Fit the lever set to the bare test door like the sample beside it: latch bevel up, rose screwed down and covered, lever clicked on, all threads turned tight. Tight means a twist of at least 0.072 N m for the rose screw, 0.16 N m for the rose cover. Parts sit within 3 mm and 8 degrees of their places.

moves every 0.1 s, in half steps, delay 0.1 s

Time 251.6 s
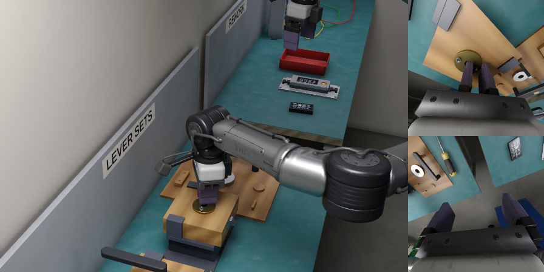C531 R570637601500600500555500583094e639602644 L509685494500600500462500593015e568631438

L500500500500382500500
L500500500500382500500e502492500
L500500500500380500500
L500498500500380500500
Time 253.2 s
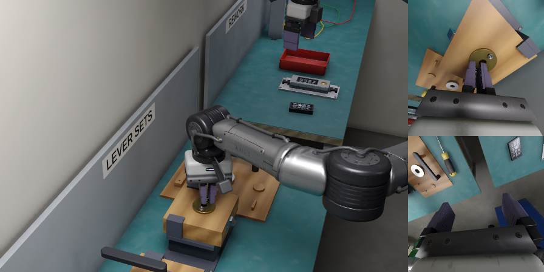C531 R570637601500600500555500583094e639602644 L509685494500600500400500509007e568631438

L500502500500614500500
L500502500500614500500
L500500498500616500500e500500500
L500500498500616500500
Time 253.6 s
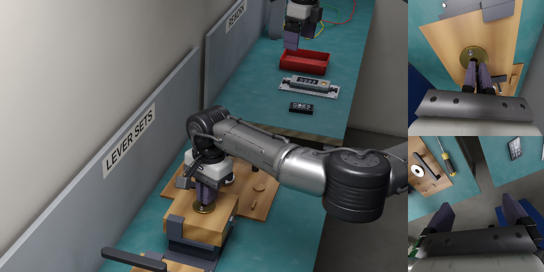C531 R570637601500600500555500583094e639602644 L509685494500600500442500581007e568631438

L500500500500614500500
L500502500500614500500e500500500
L500502498500616500500
L500500498500616500500
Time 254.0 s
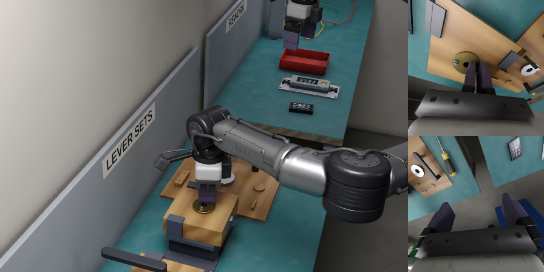C531 R570637601500600500555500583094e639602644 L509685494500600500524500597007e568631438

L500502498500614500500e500500500
L500502498500614500500
L500502498500616500500
L500500498500614500500
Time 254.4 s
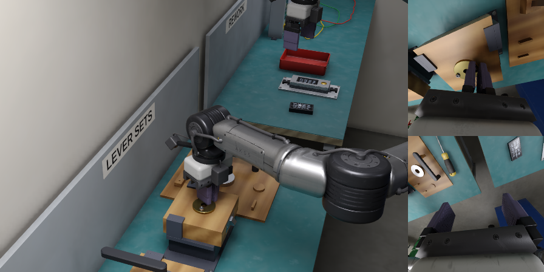C531 R570637601500600500555500583094e639602644 L509685494500600500589500545007e568632438

L500502498500614500500e502496500
L500502498500616502500
L500502498500616502500
L500502498498614500500
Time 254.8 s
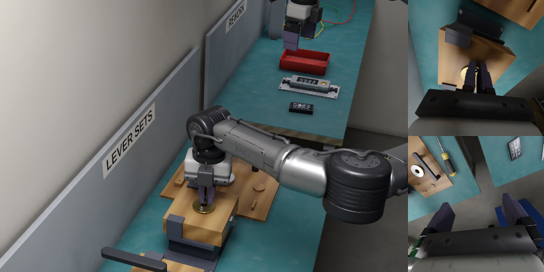C531 R570637601500600500555500583094e639603644 L509685494500600501593500462007e568632438

L500500498498614500500e498496502
L500500498500614500500
L500502498500616500500
L498502498500616500500
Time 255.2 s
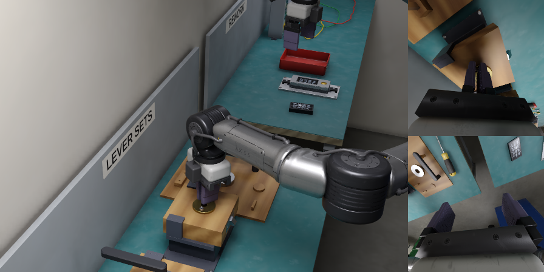C531 R570637601500600500555500583094e639603644 L509685494500600500532500405007e568632438

L498502498500614500500e500502500
L498500498500610502510
L498500498500592502508
L500500498500566500500
